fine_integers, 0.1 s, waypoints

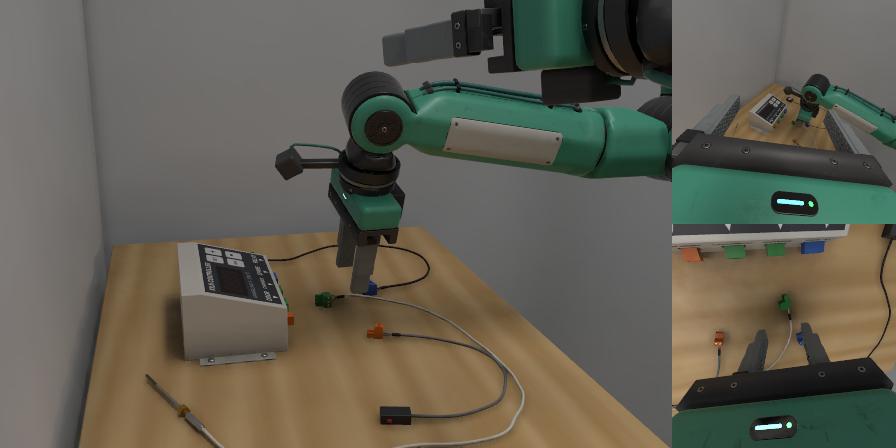R 529 -264 901, 5 -27 -96, 10 -96 27, 44. L 532 55 1189, 36 -91 -18, -93 -37 0, 110. Camera 742 556 1225, -22 -93 -30, -97 23 1
52875,-26373,90089,28660,1523,502,4370,53193,5453,118890,16373,-11124,13643,11000

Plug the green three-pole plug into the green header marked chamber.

52594,-26405,89876,27010,1672,474,4370,53280,5478,118889,16372,-11130,13650,11000
